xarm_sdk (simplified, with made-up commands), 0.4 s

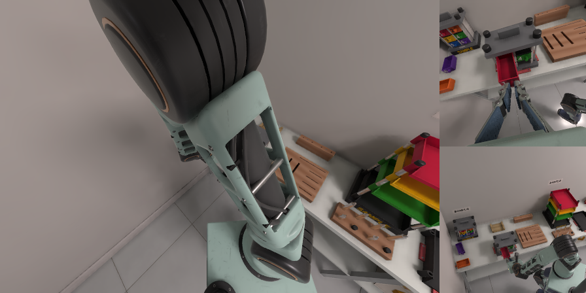R 411 71 90, 47 -50 -72, -73 -69 0, 11. Base. Camera -4 131 647, 63 -3 -78, -6 -100 0
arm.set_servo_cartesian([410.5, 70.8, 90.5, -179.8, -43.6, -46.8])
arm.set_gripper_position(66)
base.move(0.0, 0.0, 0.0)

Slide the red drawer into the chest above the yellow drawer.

arm.set_servo_cartesian([439.4, 39.2, 90.2, -179.6, -43.7, -46.8])
arm.set_gripper_position(0)
base.move(0.1, 0.0, 0.0)
